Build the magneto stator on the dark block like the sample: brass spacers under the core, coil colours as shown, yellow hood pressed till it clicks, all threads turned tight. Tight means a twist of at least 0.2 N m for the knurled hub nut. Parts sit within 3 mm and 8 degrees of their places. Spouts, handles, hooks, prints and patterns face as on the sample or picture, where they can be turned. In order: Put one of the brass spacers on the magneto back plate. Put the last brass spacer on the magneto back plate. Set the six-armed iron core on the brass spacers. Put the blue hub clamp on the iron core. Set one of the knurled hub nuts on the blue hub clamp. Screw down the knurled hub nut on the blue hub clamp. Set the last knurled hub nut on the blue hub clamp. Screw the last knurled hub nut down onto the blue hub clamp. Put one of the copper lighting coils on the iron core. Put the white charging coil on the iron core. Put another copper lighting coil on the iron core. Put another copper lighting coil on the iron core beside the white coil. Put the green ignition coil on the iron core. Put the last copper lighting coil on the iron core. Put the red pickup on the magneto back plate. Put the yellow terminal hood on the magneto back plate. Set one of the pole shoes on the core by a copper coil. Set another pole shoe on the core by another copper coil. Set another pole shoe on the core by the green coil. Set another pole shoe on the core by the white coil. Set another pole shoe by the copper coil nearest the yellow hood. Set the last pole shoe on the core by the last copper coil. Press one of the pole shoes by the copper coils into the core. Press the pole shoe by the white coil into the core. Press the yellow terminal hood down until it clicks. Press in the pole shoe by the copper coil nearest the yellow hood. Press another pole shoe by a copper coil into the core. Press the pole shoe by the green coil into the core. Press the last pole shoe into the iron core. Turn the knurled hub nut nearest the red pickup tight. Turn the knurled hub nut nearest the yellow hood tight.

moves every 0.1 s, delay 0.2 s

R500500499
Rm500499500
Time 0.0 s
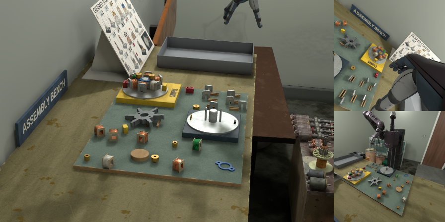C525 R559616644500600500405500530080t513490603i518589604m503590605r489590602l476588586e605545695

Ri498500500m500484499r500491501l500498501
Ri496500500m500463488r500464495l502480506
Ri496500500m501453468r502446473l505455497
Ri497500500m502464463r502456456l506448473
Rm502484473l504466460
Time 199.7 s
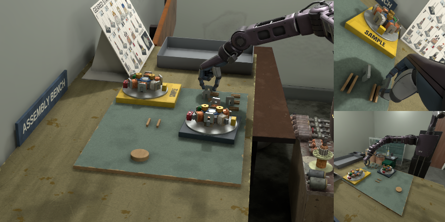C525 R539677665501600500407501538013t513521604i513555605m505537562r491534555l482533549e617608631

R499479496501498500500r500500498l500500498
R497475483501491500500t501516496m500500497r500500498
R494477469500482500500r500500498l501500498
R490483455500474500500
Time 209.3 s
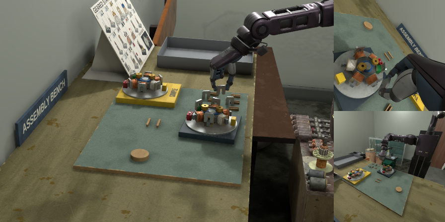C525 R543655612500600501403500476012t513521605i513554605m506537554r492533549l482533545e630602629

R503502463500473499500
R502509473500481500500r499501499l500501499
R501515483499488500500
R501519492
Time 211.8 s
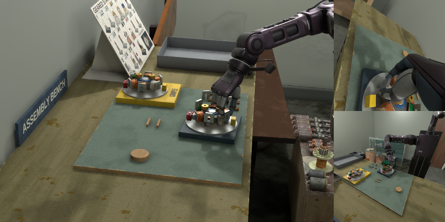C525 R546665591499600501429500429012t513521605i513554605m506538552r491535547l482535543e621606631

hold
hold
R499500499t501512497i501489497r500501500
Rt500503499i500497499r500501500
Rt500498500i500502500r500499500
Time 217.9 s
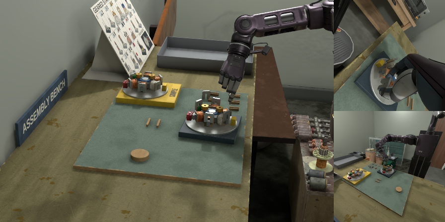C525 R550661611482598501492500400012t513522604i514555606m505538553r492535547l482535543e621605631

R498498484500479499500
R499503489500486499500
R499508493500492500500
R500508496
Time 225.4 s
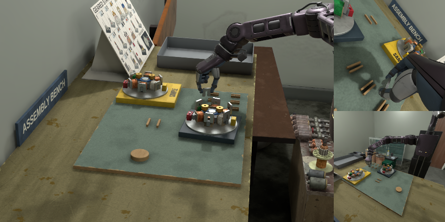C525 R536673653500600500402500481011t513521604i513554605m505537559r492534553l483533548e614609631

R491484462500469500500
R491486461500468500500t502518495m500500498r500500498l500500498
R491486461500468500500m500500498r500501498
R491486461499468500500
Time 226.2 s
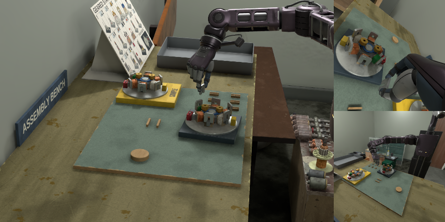C525 R530660625500600500446500416011t512521604i514554606m505537554r492535548l482533544e604608630

R492486461500469500500
R492487462500469500500
R492490463500470499500
R494497471500477499500e468469486
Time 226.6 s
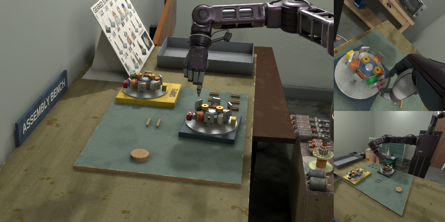C525 R527654608499600500494500400012t513521604i514554606m505538553r492535548l482534543e589602626

R496507480500484499500e477483488
R499516490500491500500e487500494
R500520495e493506497
R501520498
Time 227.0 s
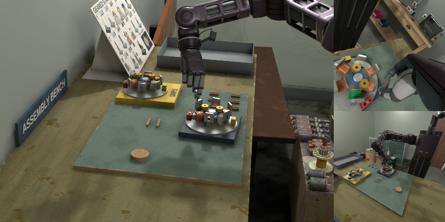C525 R524653598500600500522500402012t513521604i514554606m505538553r492535548l482534543e580594622

R501517499500500500500
R501511499
R500505499
R500502499
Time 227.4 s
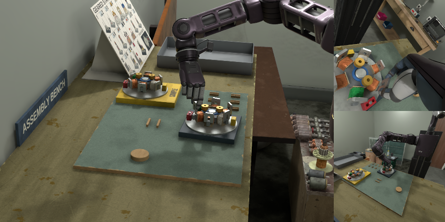C525 R524661597500600500526500403012t513521604i514554606m505538553r492535548l482534543e578597621

hold
hold
hold
R501499499500501501500
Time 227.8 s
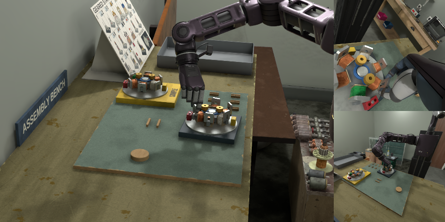C525 R524663597500600500526500403012t513521604i514554606m505538553r492535548l482534543e577597621

R501499499499503501500
R502499500498503501500
R502500499
R501501499
R500502498
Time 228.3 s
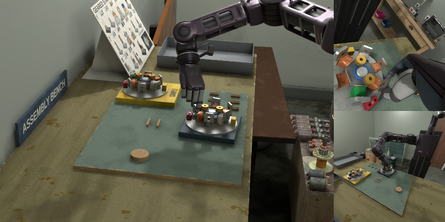C525 R524663597499600499523499403012t513521604i514554606m505538553r492535548l482534543e578598622

R500502499
R500503499
R501503499
R501504499
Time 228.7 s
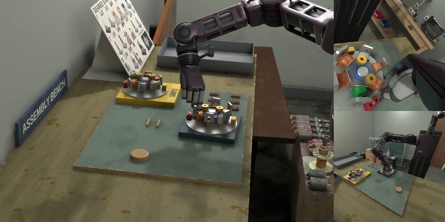C525 R524664597499600498523498403012t513521604i514554606m505538553r492535548l482534543e578598622

hold
hold
R500500499t503518495r500501499l500501500
hold
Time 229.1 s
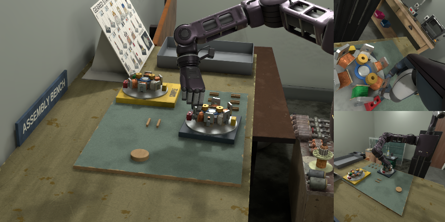C525 R525665597499600498523499403012t513521604i514554606m505538553r492535548l482534543e578599622

hold
hold
hold
hold
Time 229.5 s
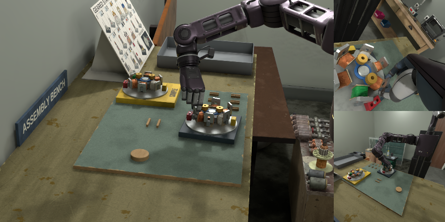C525 R524665597499600498523499403012t514521604i514554606m505538553r492536547l482535543e578599622

Rt502513497i501488497
Rt500504499i500496499
Rt500499500i500501500
Rt500496500i501503500
Rt500495500i501506500
Rt500494500i500507500m500499504r500500503l500499503
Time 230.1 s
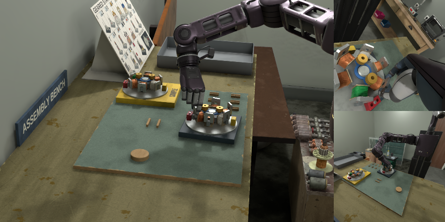C525 R525665597499600498523499403013t514521604i513556606m505538553r492536547l482535543e578599622

Rt499498500i499505500m500500505r500498505
Rm500500505r500497504l501499505
R501497499m500500505r500498504
R501492499m500499504r500500503l501499503
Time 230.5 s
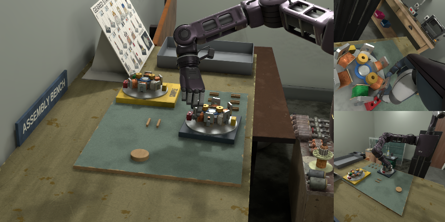C525 R524665597499600498523499403022t513515604i514563606m505537557r492535551l481534546e578599622

R501487499m500499503r500501503
R500485499m500500502r500500502l500500501
R500486498i499500499l500500501
R500491498
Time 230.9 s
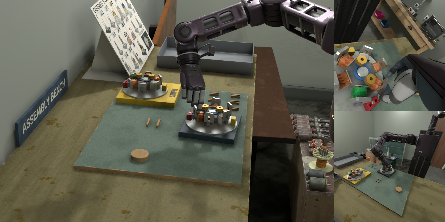C525 R525662597499600498523499403021t513516604i513563606m505536561r492534554l482533549e579597622

R501497499
hold
hold
hold
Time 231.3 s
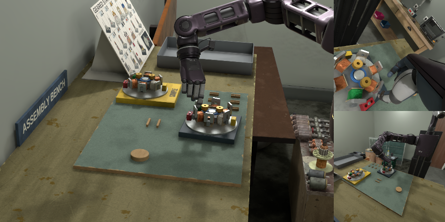C525 R524659597499600498523499403021t513516604i512563605m505537562r492534555l482533550e580597622

Ri500499500
Rt505503500i500504501m500500501
Rt526516498i500518499m499500514r500497505l500500501
Rt542533487i501538491m497526539r498508529l499501514
Rt539548472i506549479m498571536r494544545l493521535
Rt515554462i507536481m499588510r494580527l484557529
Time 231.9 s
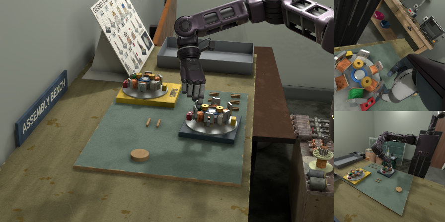C525 R525659597499600498523499403019t528523605i512573605m505536571r492532558l482533551e579597622

Rt493544467i508519486m501565488r495580499l484568506
Rt489524482i505507494r499542488l489545493
Rt495507495i502499502l497518490
Rt497494506i495478517m499482510r501493504l499502499
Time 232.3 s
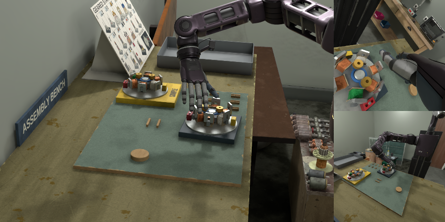C525 R525659597499600498523499403025t555582565i520616585m503622593r485612592l467591581e579597622

Rt494482511i493451524m499439512r502461512l502483509
Rt484471510i494433517m501417483r505428493l510448505
Rt475463501i497446505m502435461r505430463l515437480
Rt476468495m502471461r503459458l511454465
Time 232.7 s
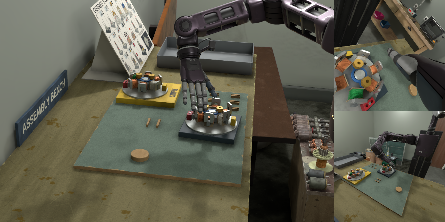C525 R525659597499600498523499403000t546575572i515586605m503584605r487591600l467589583e579597622

Rt483478495l507484469
Rt492491498i501497499l503498489
Rt495498497r500500495l501500496
R502498497498503499500t498499498i500499500
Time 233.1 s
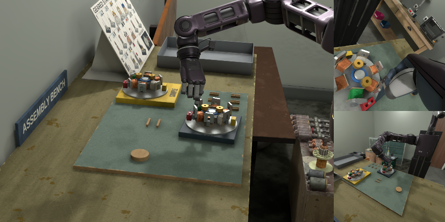C525 R525659597499600498523499403000t524541571i514542605m505537564r491533560l480532555e579597622

R505497495495508498500
R509498493490514496500
R513501490485520495500t499500499l500500499
R515502489482523496500
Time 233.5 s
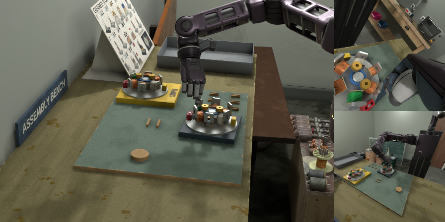C525 R525659596500600495518495402000t519537569i514541605m505537563r491534555l481532551e581597623

R516503489482522497500
R513503490485518499500
R509504492489513500500i500499500
R505504495493507500500
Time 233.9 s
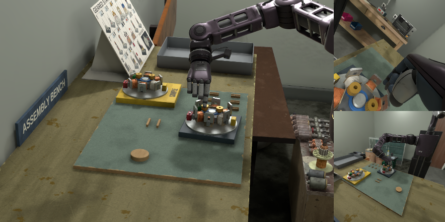C525 R531659592502596473489473404000t518537568i514541605m505537563r491533555l481532550e592602627

R502505497497503500500
R501506499e502507500
R500507499e502507500
R500508499e499507499
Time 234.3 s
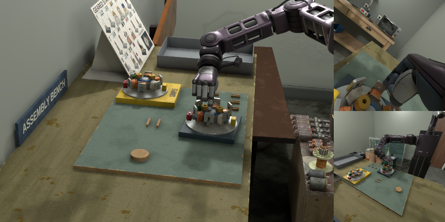C525 R533661589498592462476463410000t518537568i515539604m505537563r491533555l481532550e598605629

R500509499i500501500
R501511500
R500512499i500501500
R500512499i500501500
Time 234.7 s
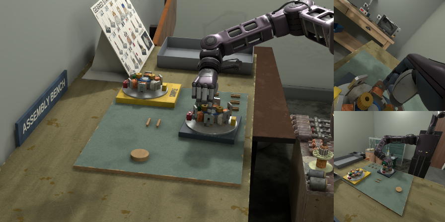C525 R533663589498592462476462410000t518537568i514540605m505537563r491533555l481532550e598607629

R500512499i500501500e499510499
R501511499e501508500
Ri500501500
hold
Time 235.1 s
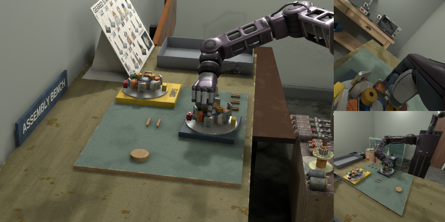C525 R533665590497592461476462411000t518537568i515539604m505537563r491533555l481532550e597609629

hold
hold
R500504499
R501497499
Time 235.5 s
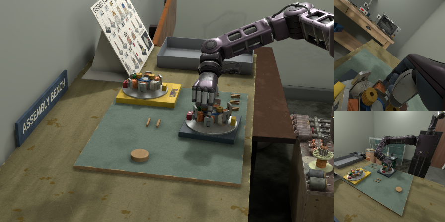C525 R533665590497592461476462411000t518537568i515539604m505537563r491533555l481532550e597609629

R504490499501501500500i499501500
R509485500501503500500i499501500
R522486503500508500500i500501500
R531491506500511500500
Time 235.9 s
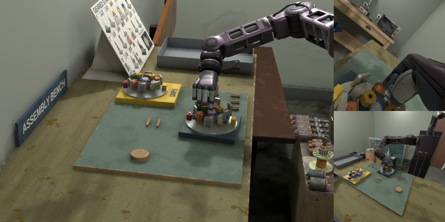C525 R535662590497593462475463411000t518537568i515538604m505537563r491533555l481532550e601608630

R530496506500511500500i500501500
R521500503500508500500i500501500
R510503501i500501500
R502505500i500501500
